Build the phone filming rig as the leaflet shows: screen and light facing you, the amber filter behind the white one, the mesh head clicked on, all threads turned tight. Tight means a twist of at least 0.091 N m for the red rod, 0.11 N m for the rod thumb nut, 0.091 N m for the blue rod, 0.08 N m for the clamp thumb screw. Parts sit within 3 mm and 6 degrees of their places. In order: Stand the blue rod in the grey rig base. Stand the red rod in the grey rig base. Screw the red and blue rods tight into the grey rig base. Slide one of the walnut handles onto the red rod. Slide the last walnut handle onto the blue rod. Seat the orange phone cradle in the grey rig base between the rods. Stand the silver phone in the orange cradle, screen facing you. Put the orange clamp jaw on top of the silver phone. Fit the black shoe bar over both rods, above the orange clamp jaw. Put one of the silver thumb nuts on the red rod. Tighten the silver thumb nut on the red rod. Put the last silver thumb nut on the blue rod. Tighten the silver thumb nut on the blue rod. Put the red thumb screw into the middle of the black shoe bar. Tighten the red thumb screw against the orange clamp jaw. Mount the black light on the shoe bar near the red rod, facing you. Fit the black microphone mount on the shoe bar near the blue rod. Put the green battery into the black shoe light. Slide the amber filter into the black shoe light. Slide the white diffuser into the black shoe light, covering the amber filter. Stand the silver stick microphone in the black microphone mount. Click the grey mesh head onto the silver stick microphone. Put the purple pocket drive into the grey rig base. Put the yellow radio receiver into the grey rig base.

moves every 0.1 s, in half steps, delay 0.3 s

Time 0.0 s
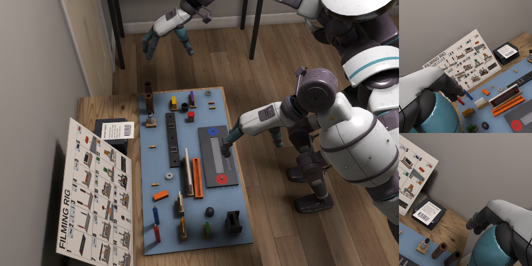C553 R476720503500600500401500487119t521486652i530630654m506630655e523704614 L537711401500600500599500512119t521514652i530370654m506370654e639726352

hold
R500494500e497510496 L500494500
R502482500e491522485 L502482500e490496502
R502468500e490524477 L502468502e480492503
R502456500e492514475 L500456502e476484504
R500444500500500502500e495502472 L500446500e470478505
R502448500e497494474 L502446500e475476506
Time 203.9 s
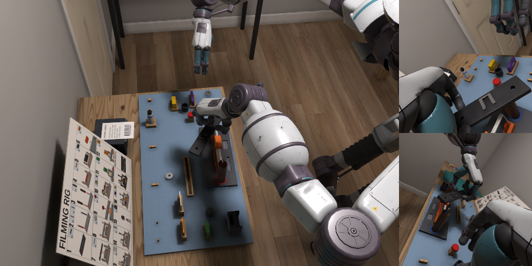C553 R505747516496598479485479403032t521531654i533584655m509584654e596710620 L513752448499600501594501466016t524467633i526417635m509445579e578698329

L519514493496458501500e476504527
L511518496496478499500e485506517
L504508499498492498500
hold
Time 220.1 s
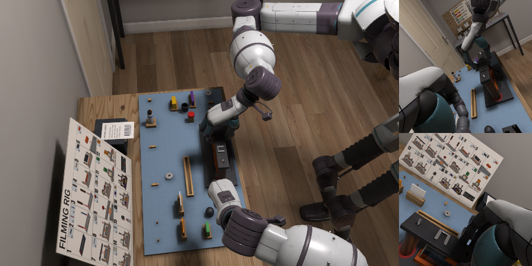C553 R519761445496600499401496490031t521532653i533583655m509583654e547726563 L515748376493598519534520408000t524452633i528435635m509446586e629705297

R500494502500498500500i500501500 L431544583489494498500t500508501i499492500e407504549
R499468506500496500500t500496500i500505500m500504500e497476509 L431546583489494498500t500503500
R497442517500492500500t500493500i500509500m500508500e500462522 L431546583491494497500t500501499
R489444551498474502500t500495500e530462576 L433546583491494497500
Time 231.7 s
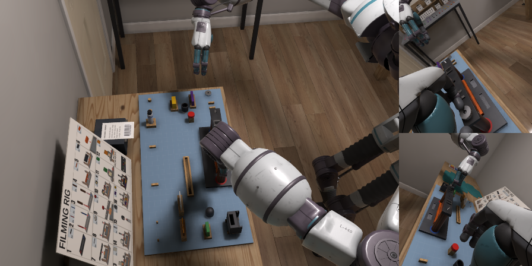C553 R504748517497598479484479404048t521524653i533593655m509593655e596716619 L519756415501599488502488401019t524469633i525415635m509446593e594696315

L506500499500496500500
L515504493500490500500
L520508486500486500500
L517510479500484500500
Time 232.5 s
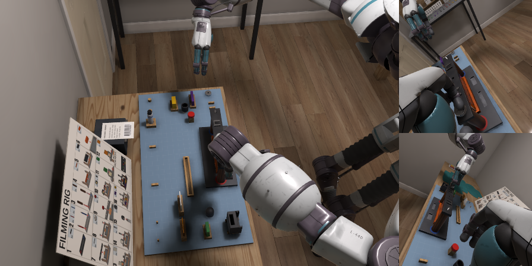C553 R505747517497598479484479404048t521524653i533593655m509593655e596716619 L522756412501599488513488402019t524469633i525415635m509446593e598696311

L480508512500482498500
L490508522500482500500
L500510524498486500500
L505508519498490500500i499495502
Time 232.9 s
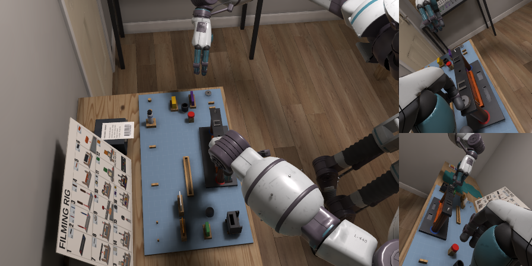C553 R504747516497598479485479404048t521524653i533593655m509593655e596716619 L519756410503599489525488404018t524469633i526416634m509446593e600696310

L508508511498492500500i498494503
L510510508498494500500i498493503
L512510508498494500500i498492504
L512508508498494500500i498491504
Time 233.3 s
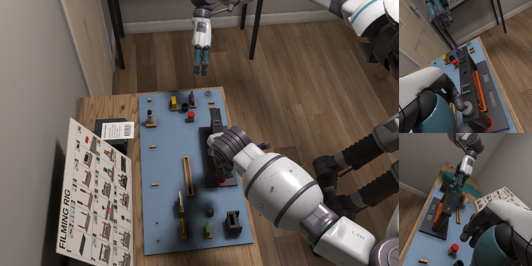C553 R504747516497598479485479404048t521524653i533593655m509593655e596716619 L519757414504599489534488407017t524469633i526418633m509446593e599696311

L515508505498492498500i498490504
L522510498498488498500i498491504
L524510488498486498500i498492504
L521508478498484498500
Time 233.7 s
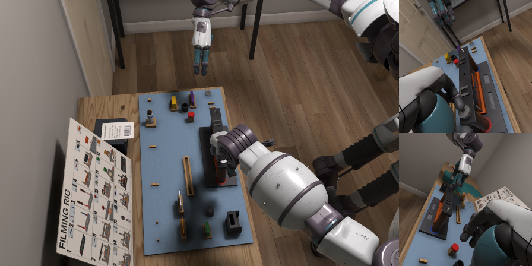C553 R504747516497598479485479404048t521524653i533593655m509593655e596716619 L522757415504599490539489408018t524469633i526416634m509446593e600695310

L508510474498484498500
L494510477498484498500i499499502
L481510485498484498500
L475510498498484498500i500501502
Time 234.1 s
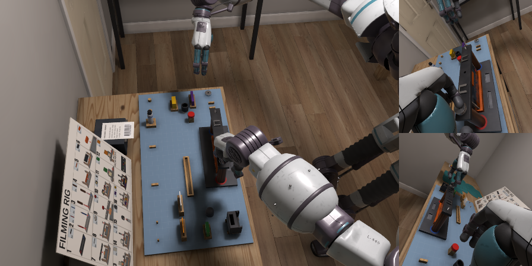C553 R505747517497598479484479404048t521524653i533593655m509593655e596716619 L525756413505599490549489413021t524469633i524409636m509446593e605695307

L478510512498482498500
L490510524498482500500i499499501
L503510530498484500500
L519508527498484500500
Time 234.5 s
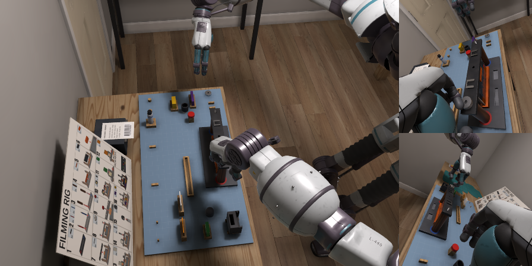C553 R505747516497598479485479404048t521524653i533593655m509593655e596716619 L522756411507599491559489420019t524470633i525414636m509446593e606695307

L527508517498482498500
L533508502498484498500i499496502
L529508491498484498500i499496502
L519508480498484498500i499498502
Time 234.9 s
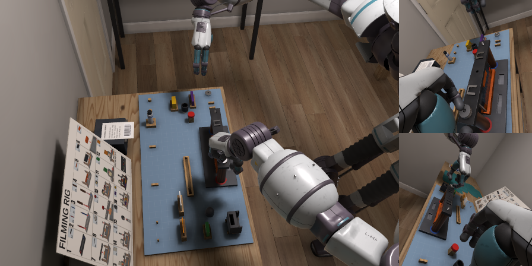C553 R504747516497598479485479404048t521524653i533593655m509593655e596716619 L523756416508599492568489428019t524469633i525415635m509446593e603694308

L506508477498484498500
L492508477500484498500i500500501
L479508487500482498500i500500501
L474508501498482498500i500500501
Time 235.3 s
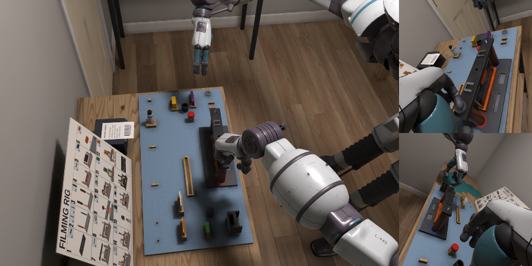C553 R505747517497598479484479404048t521524653i533593655m509593655e596716619 L527756414509599493577488437020t524469633i525412636m509446593e607694306

L478510516498484498500
L488510526498484500500
L504510532498482500500
L517508529498482498500i499495502
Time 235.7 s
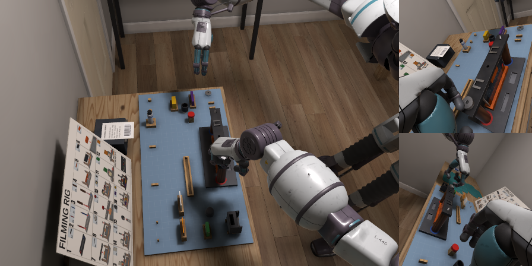C553 R504747516497598479485479404048t521524653i533593655m509593655e596716619 L524757412510599494584488447018t524470633i526416635m509446593e607695306

L527508517498484498500i499494502
L531508503498484498500
L527508491500484498500i499496502
L517508481500484498500
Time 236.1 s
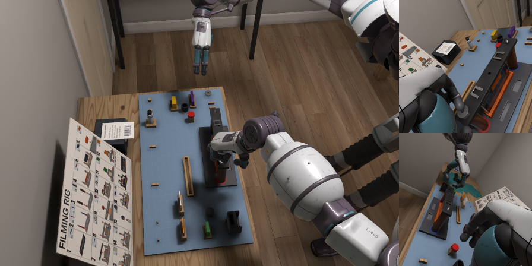C553 R504747517497598479485479404048t521524653i533593655m509593655e596716619 L525757417511599495590488458018t524469633i525416635m509446593e602695309

L504508477498484498500
L490508479498482498500i500500501
L480508489497482496500
L474510503499482496500i500500501
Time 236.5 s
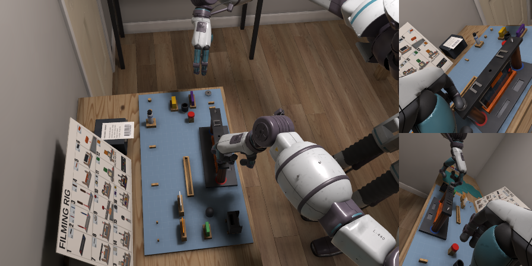C553 R504747517497598479484479404048t521524653i533593655m509593655e596716619 L529756415510599497595489469020t524469633i525412635m509446593e605695307

L476510516500482498500
L486510527498484498500i499497502
L502508532498484498500
L515508530498482498500i499495503
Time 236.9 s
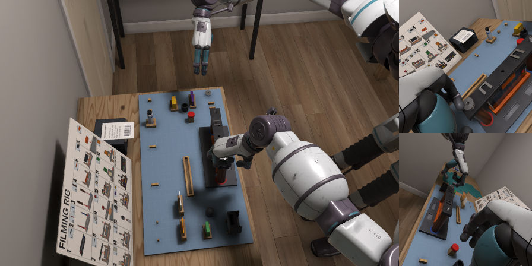C553 R505747516497598479485479404048t521524653i533593655m509593655e596716619 L525757414512599499598488482018t524470633i526416634m509446593e603696308

L526508520498482498500
L529508505500484498500i499496503
L525510492500484498500i499497502
L517508479499484496500
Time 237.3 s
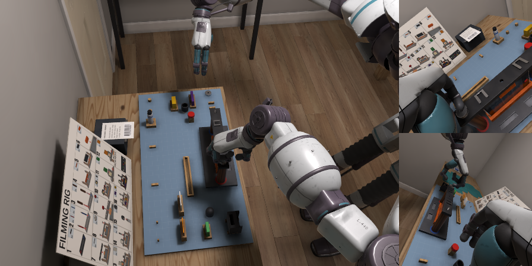C553 R504747517497598479485479404048t521524653i533593655m509593655e596716619 L526757420511599499599489495019t524469633i525415635m509446593e597696312

L504508475497484496500i499499501
L488508480497484496500
L478510492499482496500
L472510505500482498500i499499501
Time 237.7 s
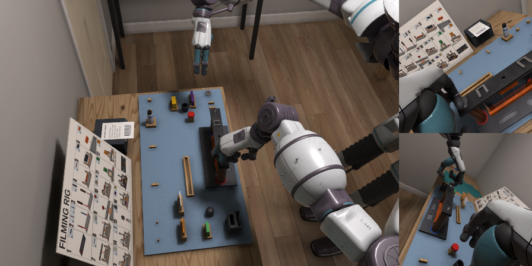C553 R505747517497598479484479404048t521524653i533593655m509593655e596716619 L530756418511599501599489506020t524469633i525413636m509446593e598696312

L475510517500482498500i499497502
L485510529498484498500
L500510533498484498500i499496502
L513508528500482498500i499495502
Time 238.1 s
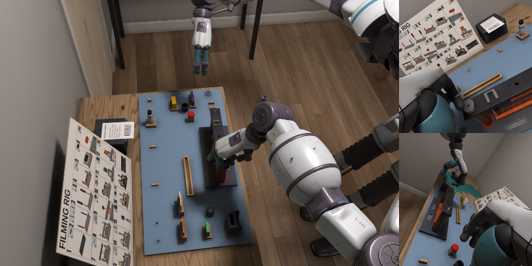C553 R505747516497598479485479403048t521524653i533593655m509593655e596716619 L526757417511599503598488519018t524470633i526416635m509446593e596697313

L524508518500482498500
L527506505499484496500
L525506494499484496500
L515508481499484496500i500501502
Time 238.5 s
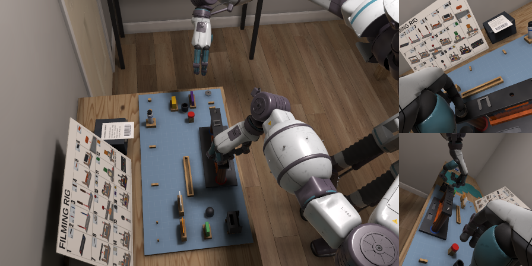C553 R504747517497598479485479404048t521524653i533593655m509593655e596716619 L527757422510599504594489532020t524469633i525413635m509446593e589698319

L500508478500484498500
L486508480498484498500i500501501
L478510490498482498500
L472510503499482496500i499498501
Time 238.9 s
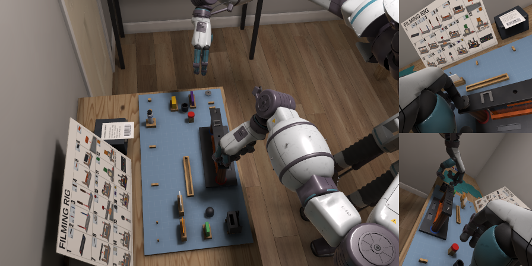C553 R504747517497598479484479404048t521524653i533593655m509593655e596716619 L530757420510599506589488544019t524470633i525414636m509446593e588698319

L475510517500482498500
L483510527500482498500i499496502
L498510533500484498500
L511508528500484498500i499496502
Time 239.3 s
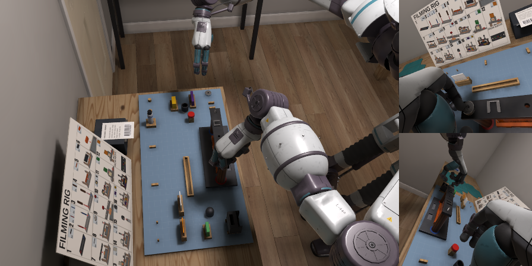C553 R505747516497598479485479404048t521524653i533593655m509593655e596716619 L526757419510599507584488554018t524469633i526417635m509446593e586699321

L518508521500486498500
Li499498502
hold
Li500500501
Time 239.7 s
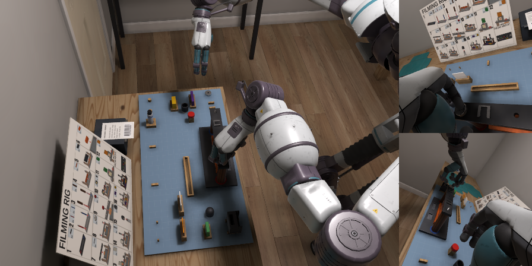C553 R504747517497598479485479404048t521524653i533593655m509593655e596716619 L526757425508599508576489565020t524469633i525412635m509446593e579700329

Li500501501
Lt500501500
L492504489496502503500e503472495
L479498473490502510500e506452491
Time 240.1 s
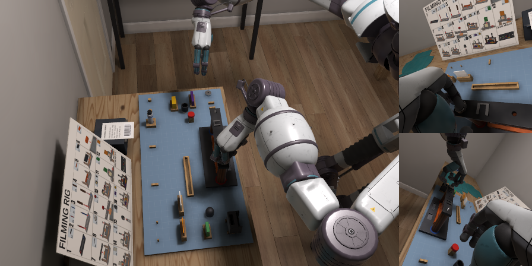C553 R504747516497598479485479404048t521524653i533593655m509593655e596716619 L527757425508599508575489565020t524470633i525412635m509446593e578700329

L474504468488500512500e505468495
L479516473492500510500e505494495
L489518484495500505500i500500499
L495508495498500502500
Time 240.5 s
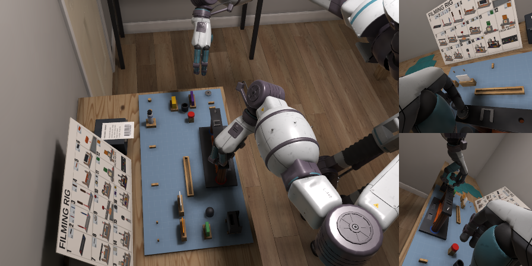C553 R504747517497598479484479404048t521524653i533593655m509593655e596716619 L524757422503600503576496565020t524470633i525413636m509446593e579695328

hold
Lt500499500i500502499
Lt500496500i501505500
Lt500495500
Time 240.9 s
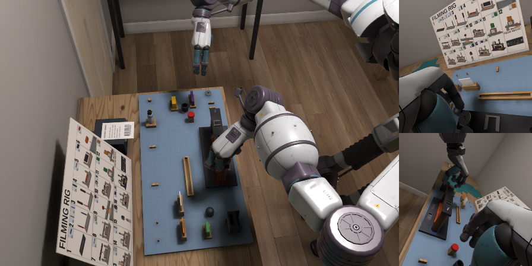C553 R504747516497598479485479404048t521524653i533593655m509593655e596716619 L521759419500600500576500565020t524470633i525413636m509446593e579695328

Li501505500
Li500505500
Lt500499500i500505500
Lt500498500i501505500
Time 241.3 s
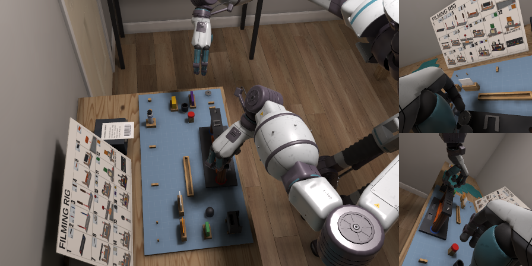C553 R504747517497598479485479404048t521524653i533593655m509593655e596716619 L521759419500600500576500565014t524467633i526418635m509446593e579695328

Lt500497500i500499500
Lt500496500i500499499
hold
Lt500497500
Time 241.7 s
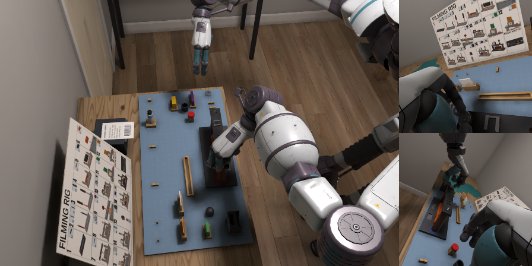C553 R504747516497598479485479404048t521524653i533593655m509593655e596716619 L521759419500600500576500565010t524464633i526422636m509446593e579695328

Lt500501500i500501500
Lt500499499i500504499m500500498
Lm500500497
Lt500498499m500500496
Lt500497499
Lm500500498
L500500500500502500500
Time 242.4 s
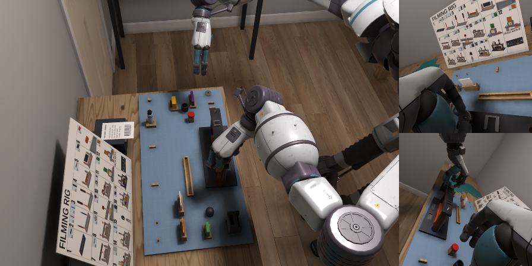C553 R504747516497598479485479404048t521524653i533593655m509593655e596716619 L521759419500600500576500565007t524461633i526421635m509446591e579695328

L500500500500522500500i501504499m500500499
L500502498500550500500
L500502498500566500500e557494445
L500502498502568500500
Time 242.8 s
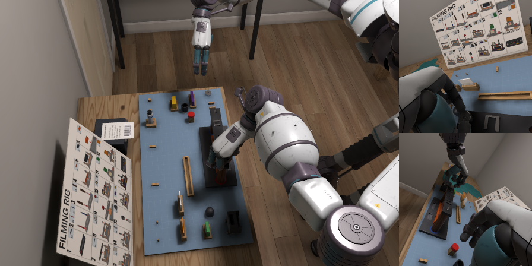C553 R504747517497598479484479404048t521524653i533593655m509593655e596716619 L521759419500600500577500563007t524461633i526421635m509446588e579695328

L500502500502568500500e564496446
L500502500502568502500
L500502500504568501500
L500502500504568499500e553498464
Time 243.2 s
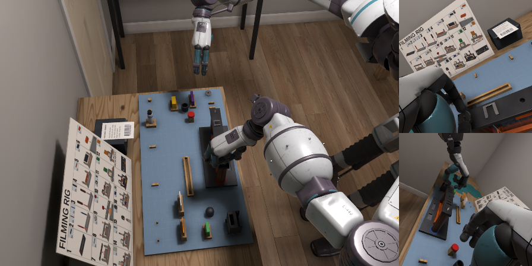C553 R504747516497598479485479404048t521524653i533593655m509593655e596716619 L521759419500600499597500523007t524461633i526421635m509446588e589694319

L500502500504568499500
L500502502502568500500t501498499
L500502502502570500500m500500499e525494483
L500502502504570499500t501497499i500505498
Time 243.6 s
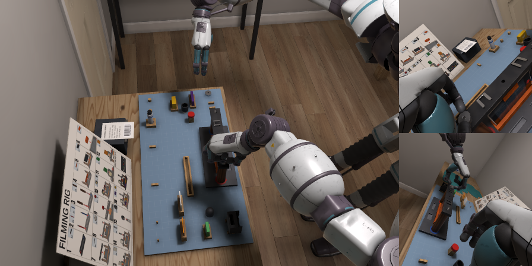C553 R504747516497598479485479404048t521524653i533593655m509593655e596716619 L520759419500600499596500473007t524461633i526421635m509446588e600693310

L500500502504566499500t501496499m500500498
L500500502502564500500i501506498
L500502502502566498500t501495498i501507497m500500498
L500502502502568498500t501494498i501508497e473518517
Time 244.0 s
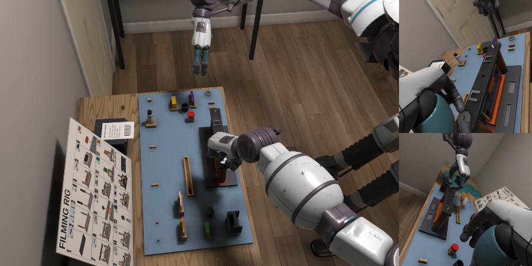C553 R504747517497598479484479404048t521524653i533593655m509593655e596716619 L520759419500600500572500430007t524461633i526421635m509446587e605692307

L500502502502568498500m500500498
L500502502500568500500t500493497i501508496
L500504502500568500500t500491496i502508496m500499498e453520533
L502504502500568498500
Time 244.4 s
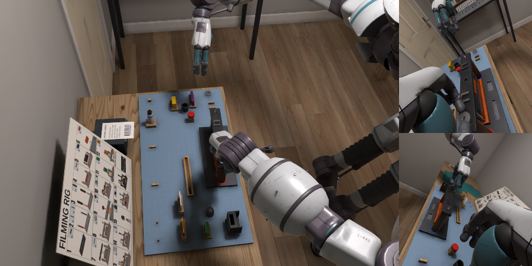C553 R504747516497598479484479404048t521524653i533593655m509593655e596716619 L520759419500600501531501405007t525461633i526422635m509446585e602695309

L502504502498570498500t500490496i502509496m500499498
L500502502498568498500e445512546
L500502502498556498500t499489495i502511495m500500498
L500502502498538498500
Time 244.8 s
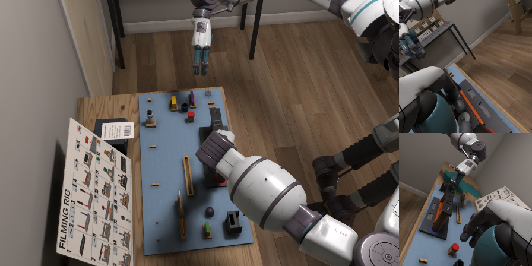C553 R504748516497598479485479403048t521524653i533593655m509593655e596716619 L520759420500600501482501402008t526461633i526421635m509445583e593699315

L500502502498526498500
L500500500500496500500t497488495i502511495m500500498
hold
hold
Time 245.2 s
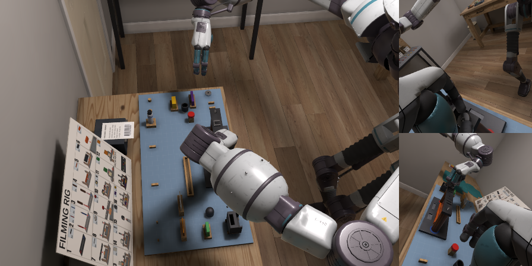C553 R504747516497598479485479403048t521524653i533593655m509593655e596716619 L520759420501600501449501414008t528461634i527422635m509445581e585701323

hold
hold
L498504502498516500500
L497506505498532498500e469496530
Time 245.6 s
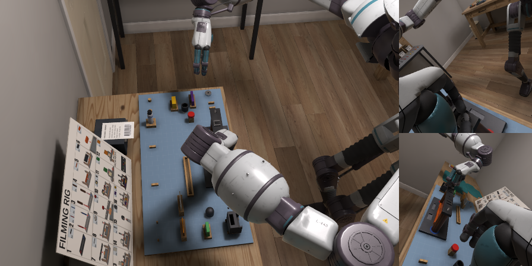C553 R504747516497598479485479404048t521524653i533593655m509593655e596716619 L520759420500600502452502412008t527461634i527422635m509445579e585702322

L497506507498540498500
L497506505498540500500
L499506504498540500500
L499506504498540500500
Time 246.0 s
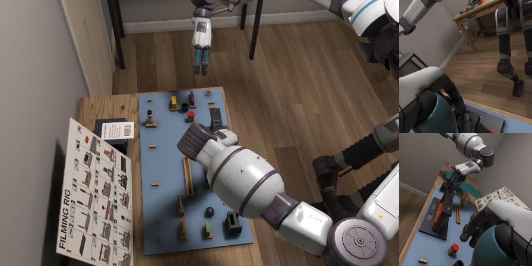C553 R505747516497598479485479403048t521524653i533593655m509593655e596716619 L520759420501600501440501420008t528462634i527422635m509445579e582702325

L499506504498540498500e469494534
L501506504498536498500
L499506504498524500500t494488494
hold
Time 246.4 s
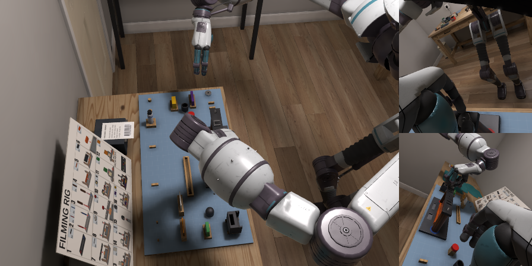C553 R504747516497598479485479403048t521524653i533593655m509593655e596716619 L520759420500600501420501439008t529462634i527422635m509445579e577702331

hold
hold
L499504504t496491496i501509496
L499502504t498497499i501503499
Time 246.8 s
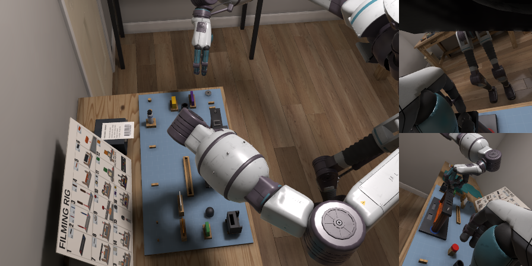C553 R505747516497598479485479403048t521524653i533593655m509593655e596716619 L520759420500600500413500450008t530462634i527422635m509445579e574701334

Lt500501500i500499500
hold
Li500498500
Lt500501500i500498500
Lt500504500i500497500
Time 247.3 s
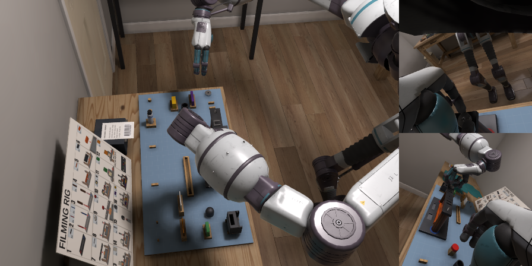C553 R504747516497598479484479404048t521524653i533593655m509593655e596716619 L520759420500600500413500451008t531462634i527422635m509445579e574701334

Lt498508502i499494500m500501504
Lt496507501m500501508
Lt495503499m500502509
Lm500500508
